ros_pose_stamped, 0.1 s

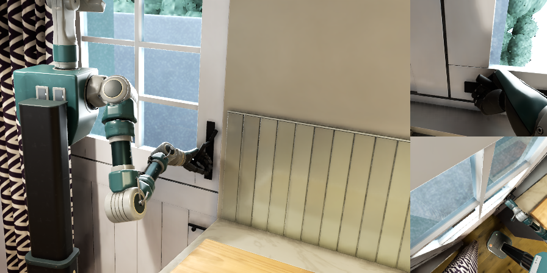R 365 -400 1062, 20 -79 -57, 98 13 17, 0, tips 14 43 122, 22 52 126, 4 51 125, -13 47 122, -28 56 109. Camera -1174 -660 1689, 94 16 -29, 19 -98 4
pose: {position: {x: 0.3646, y: -0.3995, z: 1.0625}, orientation: {x: 0.612, y: 0.642, z: -0.244, w: 0.392}}
gripper: {position: 0.0000}
thumb: {thumb_x: 0.0137, thumb_y: 0.0433, thumb_z: 0.1223}
index: {index_x: 0.0224, index_y: 0.0519, index_z: 0.1261}
middle: {middle_x: 0.0041, middle_y: 0.0510, middle_z: 0.1249}
ring: {ring_x: -0.0127, ring_y: 0.0467, ring_z: 0.1216}
little: {little_x: -0.0278, little_y: 0.0557, little_z: 0.1088}

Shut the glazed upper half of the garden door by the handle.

pose: {position: {x: 0.3671, y: -0.3902, z: 1.0689}, orientation: {x: 0.625, y: 0.650, z: -0.199, w: 0.385}}
thumb: {thumb_x: 0.0137, thumb_y: 0.0436, thumb_z: 0.1218}
index: {index_x: 0.0220, index_y: 0.0495, index_z: 0.1258}
middle: {middle_x: 0.0043, middle_y: 0.0514, middle_z: 0.1247}
ring: {ring_x: -0.0127, ring_y: 0.0466, ring_z: 0.1215}
little: {little_x: -0.0278, little_y: 0.0567, little_z: 0.1088}
